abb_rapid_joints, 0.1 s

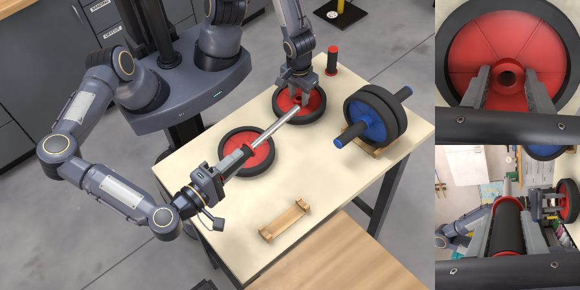R joints 39 71 62 69 13 76 -10, 550 -83 227, -18 98 0, 0 0 -100, 30. L joints -16 29 -29 125 -14 27 104, 360 249 36, 0 0 -100, -98 -18 0, 39. Torso joints 535. Camera 1050 -311 1037, -56 21 -80, 53 83 -15
T_ROB_R: MoveAbsJ [39.4,70.7,61.8,68.9,12.6,75.8,-9.9], vmax, fine, tool0;
T_ROB_R: g_MoveTo 30.3;
T_ROB_L: MoveAbsJ [-16.4,29.4,-28.7,124.7,-13.9,26.7,103.7], vmax, fine, tool0;
T_ROB_L: g_MoveTo 39.1;
Set_torso [535.2];

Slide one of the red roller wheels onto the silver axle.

T_ROB_R: MoveAbsJ [39.5,70.8,61.9,68.9,12.7,75.8,-10.0], vmax, fine, tool0;
T_ROB_R: g_MoveTo 0.2;
T_ROB_L: MoveAbsJ [-17.0,28.4,-29.0,124.6,-14.0,27.9,103.8], vmax, fine, tool0;
T_ROB_L: g_MoveTo 29.1;
